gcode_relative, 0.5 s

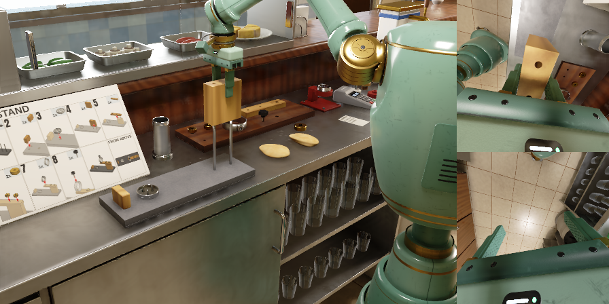R 335 -339 1183, 0 0 -100, 22 98 0, 110. L 43 589 1159, 0 -1 -100, 64 77 0, 40. Base. Camera -1147 356 1557, 89 16 -43, 18 -98 1

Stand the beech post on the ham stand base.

T2 G91 G1 X-0.3 Y0.7 Z-10.6 A0.0 B0.0 C0.0 S26.0
